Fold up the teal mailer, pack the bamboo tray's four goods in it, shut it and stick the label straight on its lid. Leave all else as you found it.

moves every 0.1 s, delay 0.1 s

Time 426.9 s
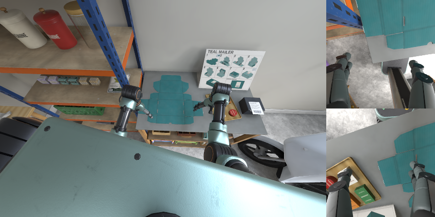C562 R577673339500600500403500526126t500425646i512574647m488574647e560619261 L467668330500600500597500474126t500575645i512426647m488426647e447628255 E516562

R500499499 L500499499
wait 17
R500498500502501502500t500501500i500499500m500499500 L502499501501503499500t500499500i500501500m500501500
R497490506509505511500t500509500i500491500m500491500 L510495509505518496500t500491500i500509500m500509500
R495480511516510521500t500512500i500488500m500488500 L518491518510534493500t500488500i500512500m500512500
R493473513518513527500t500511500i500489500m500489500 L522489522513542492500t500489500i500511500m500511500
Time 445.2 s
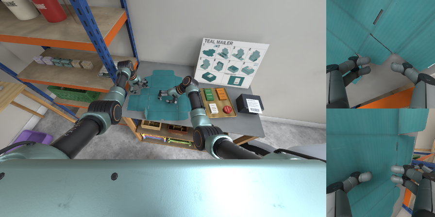C560 R504664364434575503425434502036t500475627i512528631m488528631e550615285 L462666390518597513420522445040t500529629i512472631m488472630e449598304 E500560

Rt500485504 L501502502
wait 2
L501511501501500500500
L503518501
L509515500501500500500
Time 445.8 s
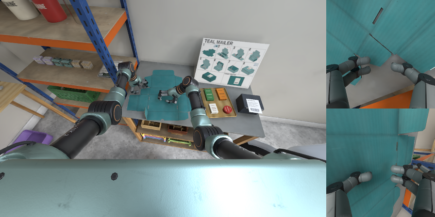C560 R504664364434575503425434502036t500475627i512528631m488528631e550615285 L463669389518597514420523445040t500529629i512472631m488472630e449598304 E500560

L514504502
L512500500
L508496500499500498500
L508491500500500497500
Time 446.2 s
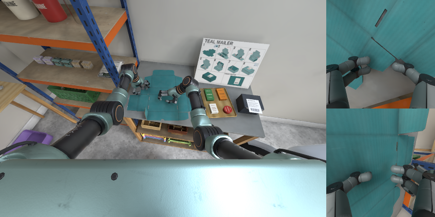C560 R504664364434575503425434502036t500474627i512528631m488528631e551615285 L466669390518597515419523446043t500532630i512472631m488472630e451598304 E500560

L508486501501500496500t500495499
L510484501503499494500t500494499
Rt500486505 L511485500504499491500t500493498
L514486500505500489500t500492498
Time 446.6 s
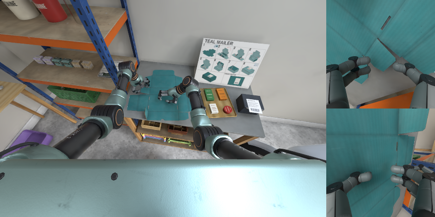C560 R504664364434575503425434502037t500474627i512528631m488528631e551615285 L467663390524595519421530447044t500534630i512472631m488472630e451601301 E500560

L517487499506500488500t500491499
L522488499508500486500t500492500
L527490500509500485500t500494501
L532498502507500487500
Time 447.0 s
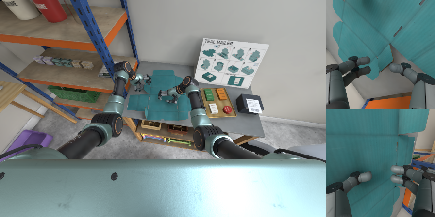C560 R504664365434575503425434501037t500474627i512528631m488528631e551615285 L473655389540587528428549451035t500525626i512472631m488472630e449608295 E500560

L535506505505500490500t500501503
L534511505503500494500t500503503
Rt500486505 L531515504t500504502
R501517497 L525522503500500500500t500504502
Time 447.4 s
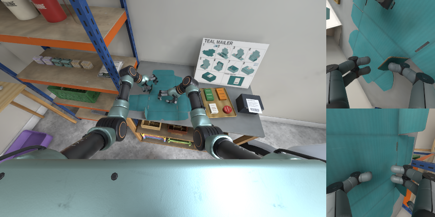C560 R503664364434575503425434502036t500475627i512528631m488528631e550615285 L487657390550580534434560455035t500525629i512472631m488472630e453610292 E500560

L518524500499501501500t500504501
L509515490500507501500
R503515496499499504500 L501502481501513499500t500503500
R515506490499499500500 L498497475501516498500t500503500
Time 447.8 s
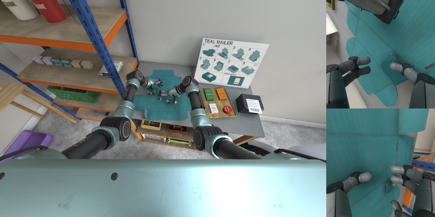C560 R503664364434575503425434502036t500475627i512528631m488528631e550615284 L494663387551580530430559460039t500528630i512472631m488472630e457610292 E500560

R529495483499500495500 L499495474501517497500
R538485479499501491500 L508494469501520496500
R539479477499501489500 L517493465501522494500t500500499
R537486475499500488500t500505499 L522494465501523493500t500499499
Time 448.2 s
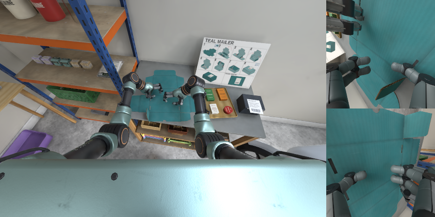C560 R515660356443582503418443503049t500462631i512528631m488528631e552619276 L496661373562577516425564481041t500530630i512472631m488472630e455614284 E500560

R538498474499500486500t500509498 L521498467501522494500
R537508474499500485500 L514507479500514496500t500499500
R536513474499500484500 L506516491500506498500
R535515473499500484500 L501520497500502499500
